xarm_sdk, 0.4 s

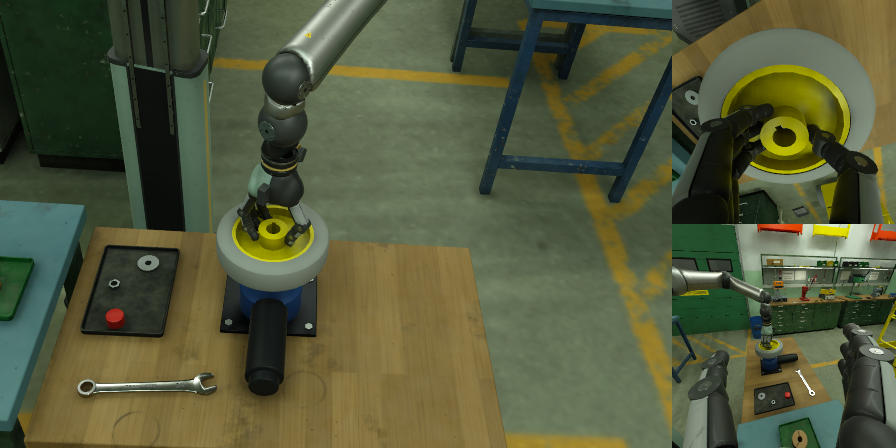R 560 -122 551, 2 100 -7, 100 -1 8, 126, tips 0 -75 145, 23 74 147, 0 74 147, -23 74 147. L 464 450 201, 1 -3 -100, 27 96 -3, 46, tips 0 33 144, 23 -20 146, 0 -31 147, -23 -23 147. Camera 1364 672 1108, -72 -9 -69, -21 97 9
right.set_servo_cartesian([559.9, -121.8, 551.3, 132.2, -83.9, 136.9])
right.set_gripper_position(850)
right.move_thumb(0.0, -75.3, 145.1)
right.move_index(23.0, 73.6, 146.7)
right.move_middle(0.0, 73.6, 146.7)
right.move_ring(-23.0, 73.6, 146.7)
left.set_servo_cartesian([463.7, 449.7, 201.1, -178.4, 1.2, 164.2])
left.set_gripper_position(311)
left.move_thumb(0.0, 33.3, 144.4)
left.move_index(23.0, -20.4, 146.3)
left.move_middle(0.0, -30.6, 147.0)
left.move_ring(-23.0, -23.0, 147.3)

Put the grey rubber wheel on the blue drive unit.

right.set_servo_cartesian([558.5, -123.0, 551.9, 130.7, -83.8, 138.3])
left.set_servo_cartesian([464.0, 449.7, 184.1, -178.6, 1.3, 164.2])
left.set_gripper_position(211)
left.move_thumb(0.0, 5.0, 134.6)
left.move_index(23.0, -6.5, 141.6)
left.move_middle(0.0, -13.6, 142.4)
left.move_ring(-23.0, -6.2, 141.5)
